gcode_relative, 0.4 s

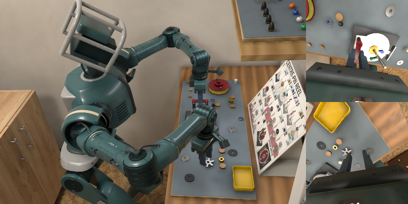R 445 -177 104, 0 0 -100, -51 -86 0, 33. L 421 163 112, -1 -1 -100, -1 -100 1, 13. Base. Camera 452 -965 976, -17 78 -60, 99 13 -11

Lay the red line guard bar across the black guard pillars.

T2 G91 G1 X0.0 Y-0.1 Z-6.1 A0.0 B0.0 C0.0 S6.9
